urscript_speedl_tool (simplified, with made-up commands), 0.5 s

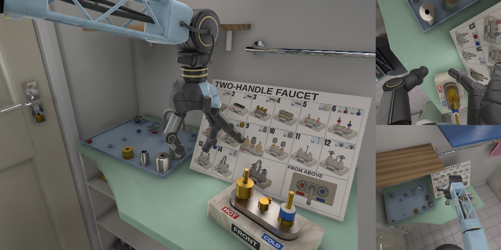R 13 289 513, 0 100 1, 90 -1 44, 48, tips 0 -37 176, 30 125 157, 0 35 178, -30 123 159. Camera 1250, 0 40 92, 100 1 0

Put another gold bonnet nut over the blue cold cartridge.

speedl(in_tool([0.197, -0.101, 0.027, 0.02, 0.00, -0.40]), a=5)
rq_move(170)
set_thumb([0.000, 0.000, 0.000])
set_index([0.000, 0.000, 0.000])
set_middle([0.000, 0.002, 0.000])
set_ring([0.000, 0.000, 0.000])
